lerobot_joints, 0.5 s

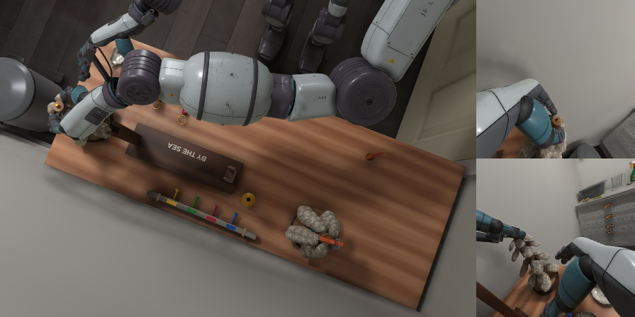R joints -1 28 0 127 -19 -64 119, 579 -399 113, 78 17 -60, 21 -98 0, 119, tips 21 -13 152, 34 130 154, 9 129 155. L joints 75 -1 -74 81 24 -49 99, 701 -433 232, -3 -75 -66, -100 4 0, 20, tips 22 -30 154, 23 -87 155, 9 -54 93. Torso joints 525. Base. Camera 730 10 1166, -7 -3 -100, -36 93 0
{"right_j1.pos": -0.8, "right_j2.pos": 28.5, "right_j3.pos": -0.2, "right_j4.pos": 126.7, "right_j5.pos": -18.7, "right_j6.pos": -64.2, "right_j7.pos": 118.7, "right_grip.pos": 100, "right_thumb_x.pos": 21.0, "right_thumb_y.pos": -13.2, "right_thumb_z.pos": 151.7, "right_index_x.pos": 33.6, "right_index_y.pos": 129.5, "right_index_z.pos": 153.7, "right_middle_x.pos": 9.2, "right_middle_y.pos": 128.7, "right_middle_z.pos": 154.8, "left_j1.pos": 74.5, "left_j2.pos": -1.1, "left_j3.pos": -74.1, "left_j4.pos": 81.1, "left_j5.pos": 24.2, "left_j6.pos": -48.6, "left_j7.pos": 99.2, "left_grip.pos": 17, "left_thumb_x.pos": 21.7, "left_thumb_y.pos": -29.6, "left_thumb_z.pos": 153.5, "left_index_x.pos": 22.6, "left_index_y.pos": -86.8, "left_index_z.pos": 154.7, "left_middle_x.pos": 8.7, "left_middle_y.pos": -54.2, "left_middle_z.pos": 92.8, "t1.pos": 524.6, "forward.pos": 0.0, "left.pos": 0.0, "turn_left.pos": 0.0}

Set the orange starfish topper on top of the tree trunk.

{"right_j1.pos": -0.1, "right_j2.pos": 30.5, "right_j3.pos": -4.8, "right_j4.pos": 129.5, "right_j5.pos": -18.8, "right_j6.pos": -65.3, "right_j7.pos": 114.3, "right_grip.pos": 83, "right_thumb_x.pos": 21.0, "right_thumb_y.pos": 2.3, "right_thumb_z.pos": 153.1, "right_index_x.pos": 33.6, "right_index_y.pos": 118.0, "right_index_z.pos": 154.2, "right_middle_x.pos": 9.4, "right_middle_y.pos": 120.4, "right_middle_z.pos": 153.8, "left_j1.pos": 75.9, "left_j2.pos": 2.4, "left_j3.pos": -72.5, "left_j4.pos": 87.6, "left_j5.pos": 23.8, "left_j6.pos": -53.7, "left_j7.pos": 102.2, "left_grip.pos": 17, "left_thumb_x.pos": 21.8, "left_thumb_y.pos": -29.8, "left_thumb_z.pos": 153.5, "left_index_x.pos": 22.6, "left_index_y.pos": -86.0, "left_index_z.pos": 154.6, "left_middle_x.pos": 8.6, "left_middle_y.pos": -54.3, "left_middle_z.pos": 93.1, "t1.pos": 524.2, "forward.pos": 0.0, "left.pos": 0.1, "turn_left.pos": 0.0}
